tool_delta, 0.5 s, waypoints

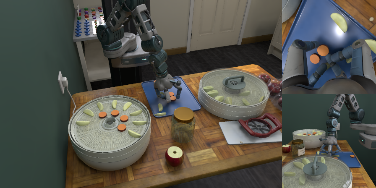R 111 755 945, 21 98 1, -97 21 -7, 32, tips 0 -53 157, 21 0 125, 0 -1 149, -21 0 125. Base. Camera 772, -3 60 80, 100 5 0

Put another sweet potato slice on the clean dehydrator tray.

R500493467500500500484t500501500i500500500m500496497r500500500 B500500500
